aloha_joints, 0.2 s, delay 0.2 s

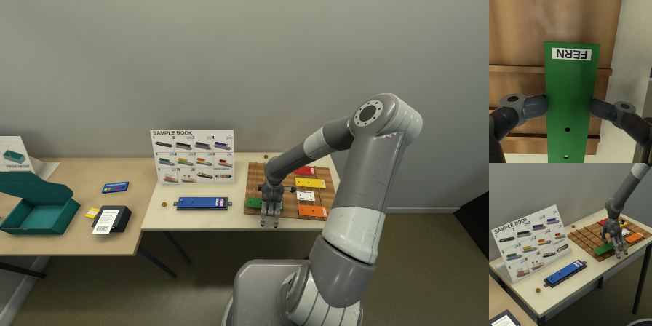R joints 30 51 38 123 122 -37 76, 487 34 35, 0 0 -100, -99 10 0, 46, tips 0 -37 160, 30 107 171, 0 32 161, -30 106 171. Torso joints 885. Base. Camera 18 157 901, 65 0 -76, 1 -100 0
[0.520, 0.892, 0.668, 2.142, 2.130, -0.638, 1.325, 0.30, 0.000, -0.037, 0.160, 0.030, 0.107, 0.171, 0.000, 0.032, 0.161, -0.030, 0.106, 0.171, 0.885, 0.000, 0.000, 0.000]

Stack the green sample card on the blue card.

[0.484, 0.831, 0.750, 2.141, 2.264, -0.712, 1.335, 0.20, 0.000, -0.032, 0.158, 0.030, 0.098, 0.175, 0.000, 0.024, 0.158, -0.030, 0.099, 0.175, 0.885, 0.000, 0.000, 0.000]
